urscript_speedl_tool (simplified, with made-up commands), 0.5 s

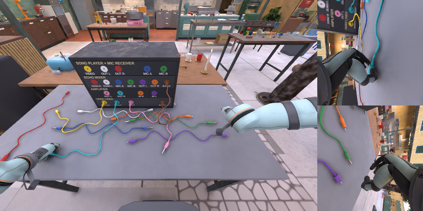R 332 404 304, 53 85 7, -4 -6 100, 14, tips 14 21 90, 14 58 91, 5 37 62. L -511 520 194, -49 85 21, -32 6 -95, 4, tips 15 -26 90, 15 -49 91, 6 -36 58. Base. Head 0 35. Camera 522, 0 71 70, 100 0 0

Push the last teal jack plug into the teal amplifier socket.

right: speedl(in_tool([0.000, 0.000, 0.000, 0.00, 0.00, 0.00]), a=5)
right: rq_move(210)
right: set_thumb([0.000, 0.000, 0.000])
right: set_index([0.000, 0.000, 0.000])
right: set_middle([0.000, 0.000, 0.000])
left: speedl(in_tool([-0.030, -0.006, -0.050, 0.00, 0.00, 0.00]), a=5)
left: rq_move(255)
left: set_thumb([0.003, -0.024, -0.014])
left: set_index([0.006, 0.021, -0.015])
left: set_middle([0.000, 0.000, -0.006])
set_base([0.000, 0.000, 0.000])
set_head([0.00, 0.00])
